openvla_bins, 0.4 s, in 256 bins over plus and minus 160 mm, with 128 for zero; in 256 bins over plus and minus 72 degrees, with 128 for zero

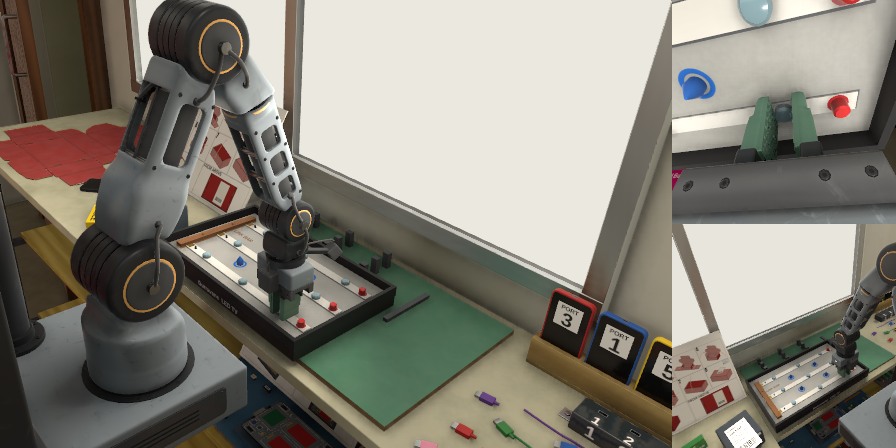R -94 152 1083, -6 88 47, 69 38 -62, 17. Base. Camera 698, 6 -88 -47

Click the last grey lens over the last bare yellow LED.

129 122 125 128 128 128 86 128 128 128
